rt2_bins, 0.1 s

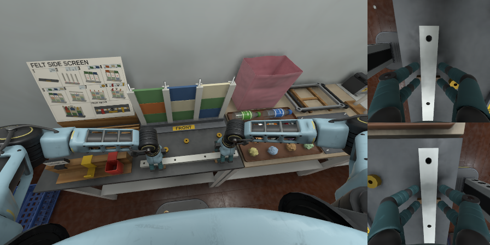R 349 -221 36, 0 0 -100, -100 0 0, 37, tips 18 -26 131, 19 27 131, -19 26 131, -19 -26 131. L 347 93 37, 0 0 -100, 100 1 0, 35, tips 19 25 131, 19 -25 131, -19 -26 131, -19 26 132. Base. Head -6 55. Camera 126 -9 659, 57 -6 -82, -11 -99 0

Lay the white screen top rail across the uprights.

0 127 128 128 128 128 128 201 128 127 130 128 134 130 128 133 130 128 123 130 128 128 127 128 128 128 196 128 125 128 128 129 128 128 126 128 128 125 128 128 128 128 128 128
